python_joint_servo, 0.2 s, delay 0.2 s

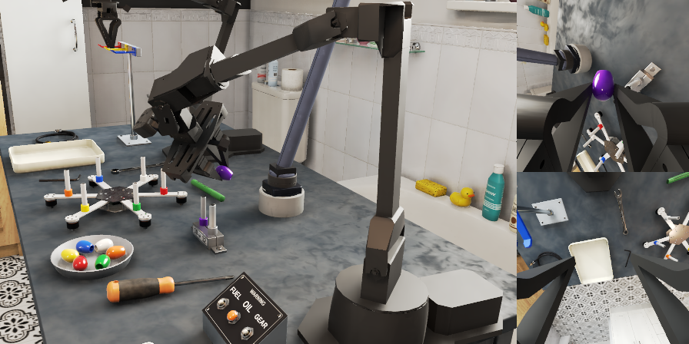R joints -1 -19 91 2 109 -1, 300 -468 323, 0 3 -100, 0 100 3, 66. L joints 48 3 110 41 77 -19, 186 135 152, -53 -37 -76, 61 45 -65, 23. Camera 451 988 452, -35 -88 -32, -93 36 3
right.servo_j([-0.019, -0.340, 1.585, 0.035, 1.896, -0.012])
right.gripper.move(0.066)
left.servo_j([0.836, 0.051, 1.925, 0.723, 1.347, -0.339])
left.gripper.move(0.023)

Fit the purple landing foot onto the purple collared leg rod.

left.servo_j([0.836, 0.141, 1.813, 0.757, 1.459, -0.810])
left.gripper.move(0.019)
